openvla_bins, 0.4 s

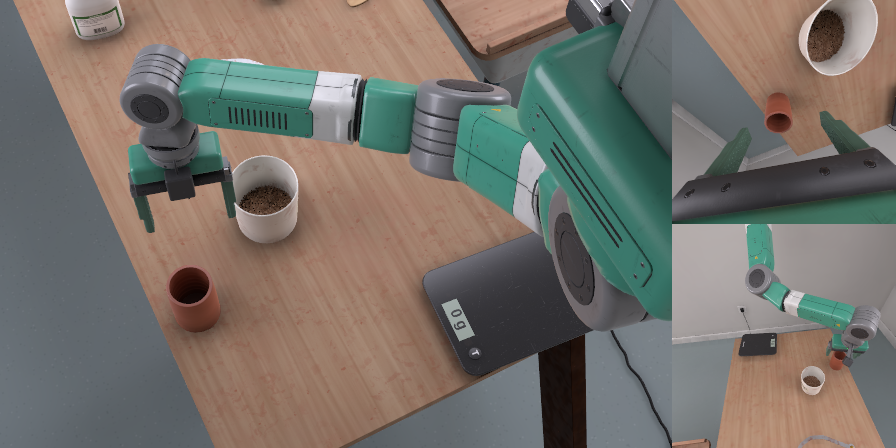R -191 -13 1329, 5 64 76, 98 -18 9, 96. Camera 1352, 0 -46 -89

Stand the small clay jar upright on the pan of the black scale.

122 169 151 114 137 139 223
